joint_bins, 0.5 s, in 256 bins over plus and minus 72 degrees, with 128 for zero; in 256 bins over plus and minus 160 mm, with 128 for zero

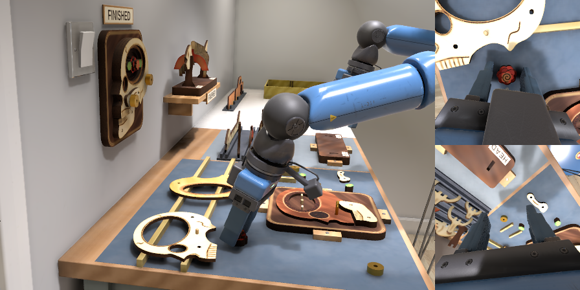R joints -13 -26 124 0 -82 -41, 325 -158 135, 26 6 -97, -79 58 -17, 62. L joints 21 12 65 14 -61 -41, 536 342 23, 33 -9 -94, -27 -96 0, 48. Torso joints 845. Camera 454 1082 371, 15 -95 -25, -99 -17 3

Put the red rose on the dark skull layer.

128 128 128 128 128 128 167 128 128 128 128 128 128 78 128
